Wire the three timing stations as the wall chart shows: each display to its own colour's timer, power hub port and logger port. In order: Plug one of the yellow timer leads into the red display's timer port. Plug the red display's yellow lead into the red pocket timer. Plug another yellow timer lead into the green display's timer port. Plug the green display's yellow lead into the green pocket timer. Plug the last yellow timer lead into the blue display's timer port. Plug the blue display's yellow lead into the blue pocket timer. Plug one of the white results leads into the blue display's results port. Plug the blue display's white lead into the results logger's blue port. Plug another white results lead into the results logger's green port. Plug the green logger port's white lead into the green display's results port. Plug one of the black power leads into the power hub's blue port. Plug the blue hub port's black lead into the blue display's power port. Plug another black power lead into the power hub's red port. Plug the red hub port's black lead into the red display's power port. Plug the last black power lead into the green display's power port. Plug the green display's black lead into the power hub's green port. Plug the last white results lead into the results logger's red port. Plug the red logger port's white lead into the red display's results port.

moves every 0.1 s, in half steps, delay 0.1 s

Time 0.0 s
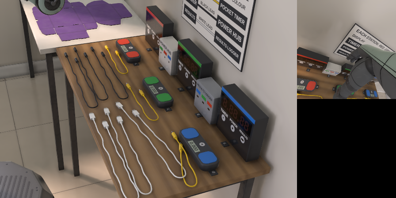C535 R497638639500600500600500505115t519487648i527625649m505626650r484626645e417644603

hold
Rm500498500
Ri497500500m500477498r500488501
Ri495500500m501448482r500451492
Ri493500499m502436455r502430465
Rm502454450r503441438
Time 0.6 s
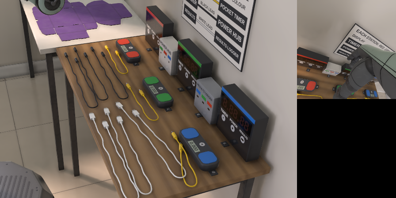C535 R497638638500600500600500505092t519487648i522623649m506572630r483575635e417644603

Rm502481465r504473445
hold
Rm500498492r500500491
Ri500501500m500499494
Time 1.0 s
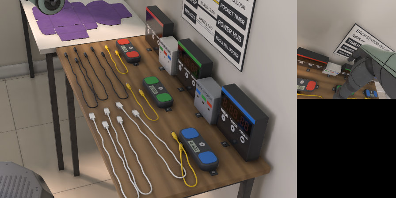C535 R497638639500600500600500505081t520487647i520621650m508553594r487548580e417644603

R498510499t500503501i500497500
R494528498502500501500t500507501i500494500
R489552496506500500500t500510501i500491500
R483576494508498501500t500511500i500490500
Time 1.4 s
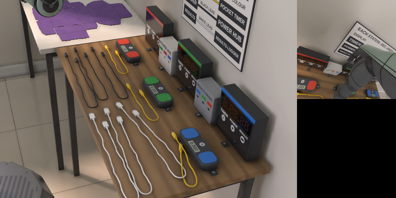C535 R496644638500600502600500505070t520494649i520614650m508552590r487548580e414648601

R479592492509498499500t500510500i500490500
R479598492511500500500t500510500i500490498
R479600492511498500500t500510500i500490492
R479602492511498500500t500510495i501490486
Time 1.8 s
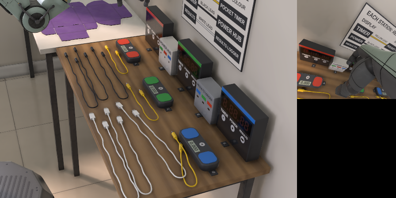C535 R491666637499600509600500506050t520507649i520600647m508552590r487548580e401660592

R478602492510498502500t501511488i502491483
R478602490510500502500t501510484i502491488
R479602492511500500500t501507487i501491495
R479604492511498500500t501507491i501490499
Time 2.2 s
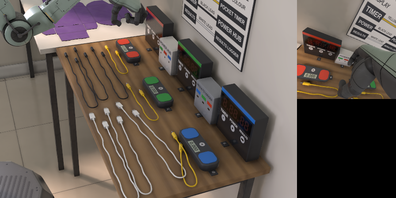C535 R486689636498599517600501507030t521521633i522587630m508552590r487548580e388668583

R478602492511498500500t501508495i501489500
R478602492513500500500t501510498i501495500
R479600492511500500500i500495500
R481594493509498499500t500506500i500497500
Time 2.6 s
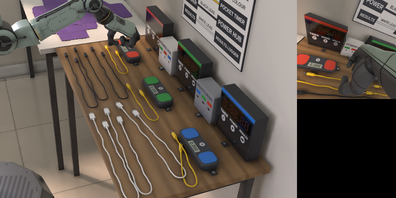C535 R482711634497597525600501508015t522531629i523578630m508552589r487548580e377672577

R485578494509498499500t500507500
R489554494506500500500t500504498i501493497m500500499r500500499
R493530495t500498500i500499500m500501500r499500500
R498512499t500499500i500501501r500500501
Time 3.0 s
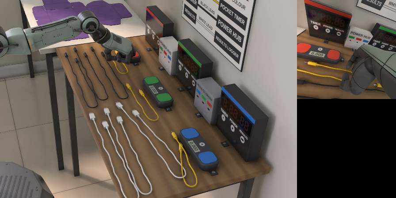C535 R479724633497596529600501509007t522536628i524572629m508552589r487548579e373673574

R499502502501500498500t500502499i500499500r500500501
Rt501512495i502490495m500500497r500500497
Rt500502500i500501500m500499500r500500499
R506504507m500500501
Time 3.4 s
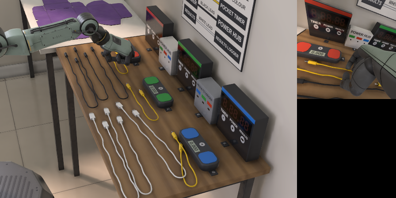C535 R479724633498596529600500509000t523542626i525568628m508553588r486548578e372673574

R516514515500498500500m500500502r500500502
R521526523500494500500
R522534526500494500500
R518534520
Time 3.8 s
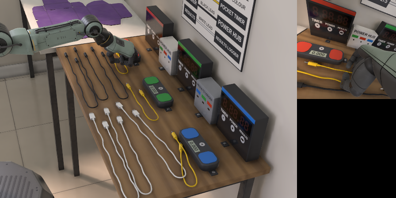C535 R483730638496596529599500512007t522538628i524575630m508553589r486548580e378672577

R509530510
R502520501
hold
R499506497500500500500
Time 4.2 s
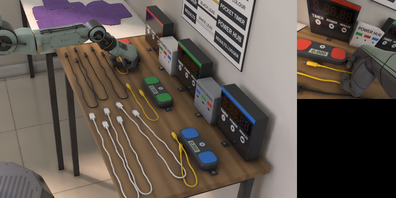C535 R484733639497595530599500513006t523538628i524575630m508553589r486548580e379671578

Rt499500501
Rt499504501i500497500
R498506499i500496501
Ri500496501
Rt500502501i501495500
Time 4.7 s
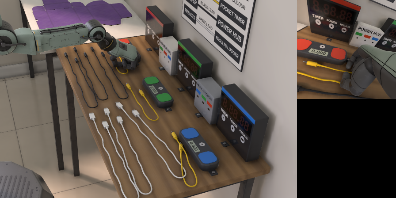C535 R484733639497595530599500513002t523541628i524572631m508553589r486548580e379671578

Rt500502501i501495500
Rt500502501i501495500
Rt499503500i500495500
Rt499503501i500495500
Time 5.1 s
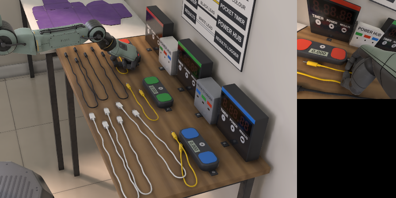C535 R484733639497595530599500513000t523543628i525566631m508553589r486548580e379671578

Rt499503500i500495499
Rt500503501i500498500
Rt500503501i501496499
Rt500504501
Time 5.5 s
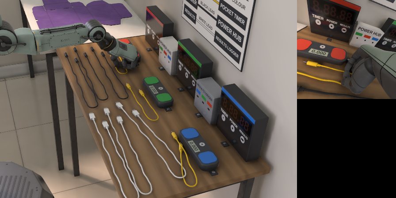C535 R484733639497595530599499513000t523546628i525562631m508552589r486548580e379671578

Rt500501500
Rt500505497i501494496m500500499r500500498
Rt501511494i502489492m500500496r500500496
Rt502515492i503486490
R498506499m500500496r500500496
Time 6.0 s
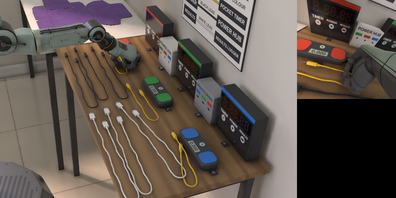C535 R484733639497595530599499513000t523546628i525562631m508553587r486548577e379671578

R498504499m500500496r500500497
R500496496t502515492m500500496r500500497
R502484490m500500496r500501497
R502474484t502513493i503488491m500500496r500501497
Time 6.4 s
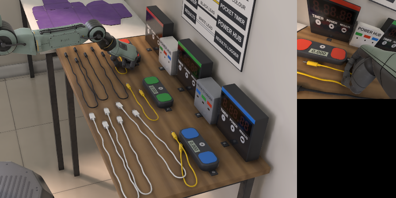C535 R484733639496596529599500513000t523546629i525562631m508553582r486548573e379672577

R502470477t501508496i502491495m500500496r500501497
R504478467500502500500t501507497i502493496m500500497r500501497
R508490456i501493495m500501497r500501497
R510500446500502500500r500501498
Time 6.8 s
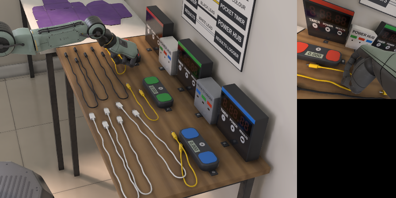C535 R485727633497595530599500512000t524546629i527562632m508553577r486550569e377672575

R510504440500504500500r500502499
R508504439500504500500
R510502440500504500500
R508504445
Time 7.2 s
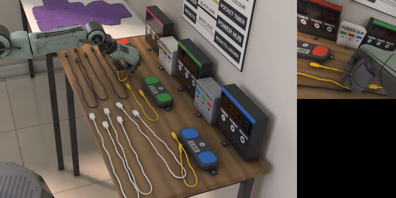C535 R487728619498595530600499509000t522547629i525562631m508554576r486552568e376673572

R506504455499502502500
R505502470
hold
hold
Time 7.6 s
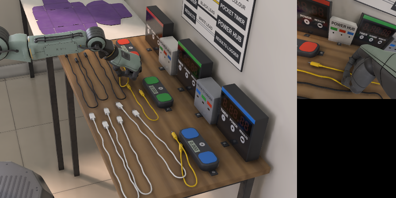C535 R489728611497595530600500508000t522547629i525562631m508554576r486552568e376673570

R500500500
hold
hold
hold
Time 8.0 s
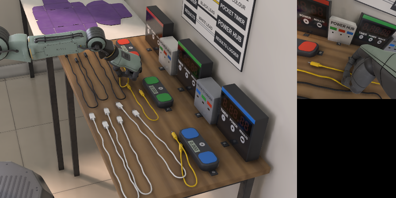C535 R489728611497595530600500508000t522547629i525562631m508554576r486552568e376673570

Rt500505497i501495496m500500501r500499501
Rt500499499i500503498m500501504r500498505
Rt500492500i499511499m500499510r500498507
Rt500490501i499513500m500499511r500496509
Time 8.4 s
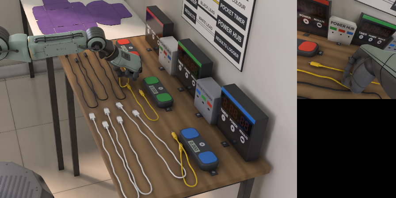C535 R489728611497595530600500508000t522545628i525566630m508554581r486550572e376673570

Rt500491501r500498508
Rt500496500m500499504
Rm500500502
hold
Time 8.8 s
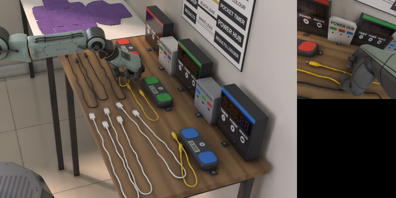C535 R489728611497595530600500508008t522537629i524576631m508552589r486548580e376673570

R499490502
R497472501
R483460511500498500500
R462460526502494501500
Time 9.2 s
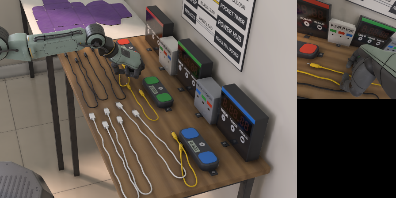C535 R487723612497595530600500508009t522537629i524576631m508553589r486548580e375673570

R443464543504490500500
R428464554504488500500
R419464562504488501500
R417466563504486501500
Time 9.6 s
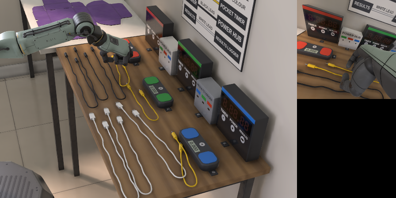C535 R472715623496595532599499516009t522537629i524576631m508553589r486548580e364675569

R417466561506486502500
R417466561505486504500
R417466561505486504500
R417464561506486502500
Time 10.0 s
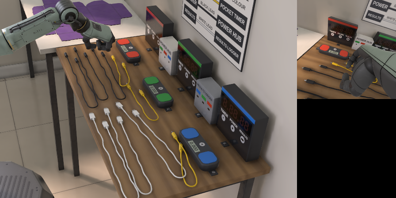C535 R453707637492594533597499526009t522537629i524576631m508553589r486548580e356675567

R417466561506486502500
R423468559505486504500
R437474549503488503500
R455480534503492503500
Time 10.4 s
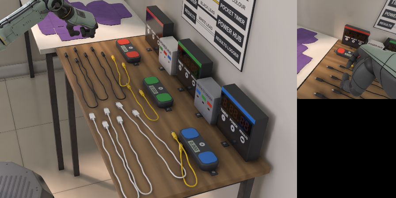C535 R436700649488593535594499535009t522537629i524576631m508553589r486548580e352675564

R473488520
hold
R499500502502498501500
hold
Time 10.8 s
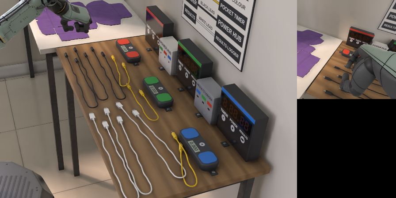C535 R433698651486592536593500536009t522537629i524576631m508553589r486548580e352675564

hold
B504500496
B514500486
B528499473
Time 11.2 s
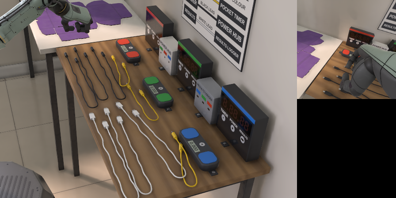C535 R436698650487592536594499535009t522537629i524576631m508553589r486548580e354675564

R507502498 B539499463
R510502497 B546498457
B549498452
B549498454
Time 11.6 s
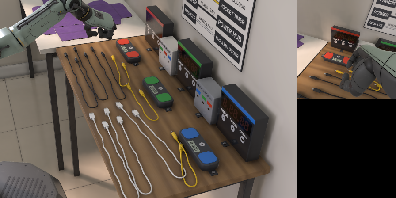C535 R467698635491592537597500522009t522537629i524576631m508553589r486548580e374675561

B543498459
B534499468
B522499481
R495498502
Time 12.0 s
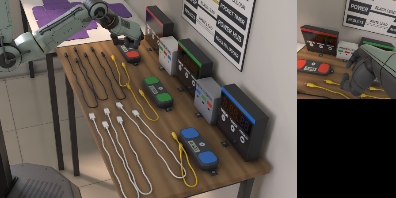C535 R489698621495592538599500513009t522537629i524576631m508553589r486548580e389675557

R492498504
hold
hold
hold
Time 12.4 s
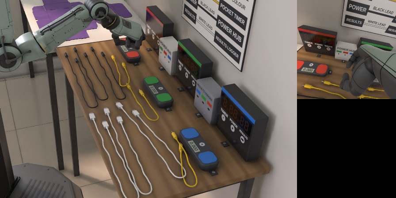C535 R488698622495592538599500513009t522537629i524576631m508553589r486548580e388675557

hold
hold
hold
hold
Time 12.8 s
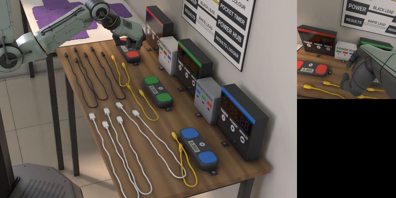C535 R488698622495592538599500513009t522537629i524576631m508553589r486548580e388675557

hold
hold
R500510500e500510500
R500526500e500526500
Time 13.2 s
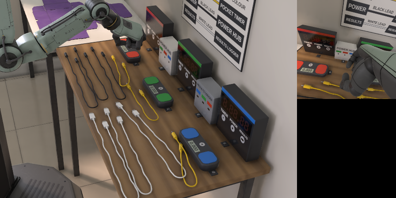C535 R489699621495592538599500513009t522537629i524576631m508553589r486548580e388676557

R500540500e498538499
R500550500e496540499
R500548500e496540499
R500542500e498540499
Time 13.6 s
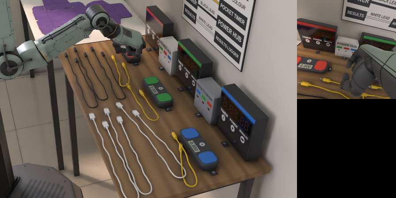C535 R489709622495592538599500513009t522537629i524576631m508553589r486548580e388685557

R500540500e500540500
R500538500e500540500
R500534500e502540501
R500524500e504538501
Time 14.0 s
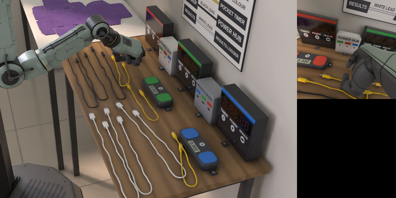C535 R489718622495592538599500512009t522537629i524576631m508553589r486548580e388694557

Re504522501
hold
hold
hold
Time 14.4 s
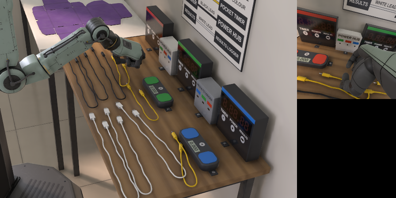C535 R489719622495592538599500512009t522537629i524576631m508553589r486548580e389696557

hold
R491506507502496501500
R481510516504492501500
R474516524506490500500
R467518530506488500500
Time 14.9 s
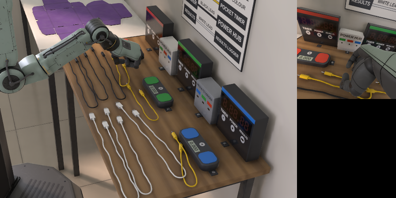C535 R486721624493592540599500516009t522537629i524576631m508553589r486548580e386696556

R471516527506488502500
R480512520506490502500
R490508509
hold
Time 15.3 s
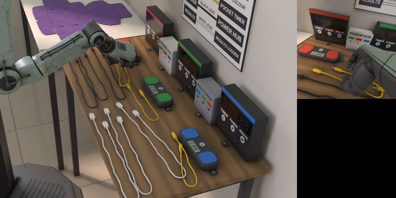C535 R480724629489590542597500524009t522537629i524576631m508553589r486548580e385696555

hold
R506508513
R511520528
R513532533
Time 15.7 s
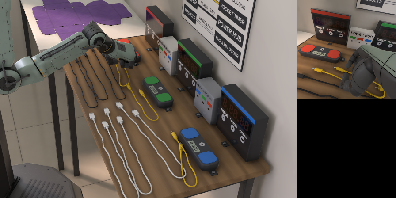C535 R481725632489590543597500524009t522537629i524576631m508553589r486548580e386696555

R514538531
R509536521499500497500
R504530508
R500516500
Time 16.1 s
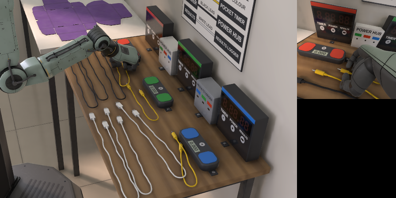C535 R483733637490590542597500525009t523537628i524576631m508553589r486548580e389696557

Ri499500500
Rt499503501i500497500
Rt499504501i500495500
hold
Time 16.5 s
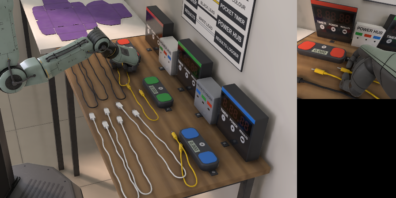C535 R483733637490590542597499524007t523537628i524574630m508553589r486548580e389696557

Ri501495500
Ri500495500
hold
Rt498503500i500495500
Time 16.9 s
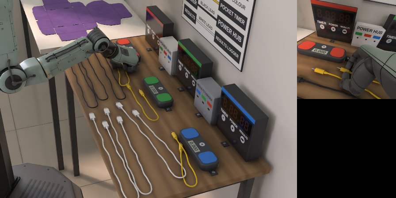C535 R483733637490590542597499524001t524540628i524568630m508553589r486548580e389696557

Rt498501500i500499500
Rt499505498i501495497m500500497r500501497
R500510500t500509496i502491495m500499496r500500496
R500504500t500511496i502490495
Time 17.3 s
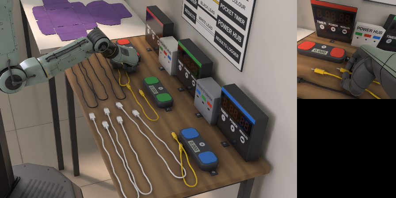C535 R483733637490590542597499524000t524541628i525566630m508553588r486549578e389696557

R500496500m500500496r500500497
R500486500m500500496r500500497
R500478500t500509497i501492496m500500496r500500497
R500480500t500505498i501495498m500500496r500501497
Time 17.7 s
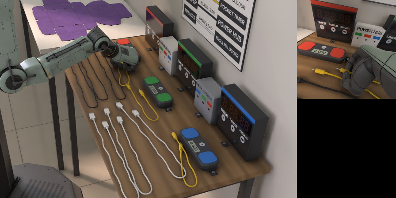C535 R483731637490590542597499524000t523542628i525566630m508552583r486548574e389696557

R500488500m500500496r500501497
Rt500504498m500500496r500501497
Rm500501497r500501497
Rm500501498r500501497
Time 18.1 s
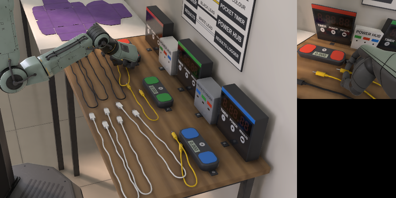C535 R483729637490590542597499524000t523541628i525566631m508552578r486550570e389696557

R500490500t501508497i501492496m500501500r500501499
R501472503499502502500t502513494i502488493
R503462516499514504500t501514493m500501500r500501500
R504466536496530505500t502515492i503486491r500501499
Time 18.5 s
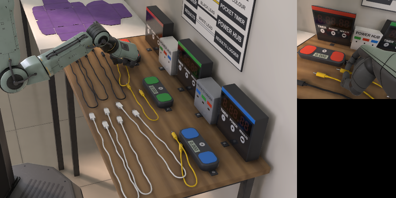C535 R484725638490590542598500522000t523542629i525565631m508553577r486551569e391696558

R503474548496540505500t502518490i503483489m500500499
R506476553496546505500t503521488i504481487m500500499
R507480556495548507500t503524486i505478485
R509482561496552509500t504527484i506476482
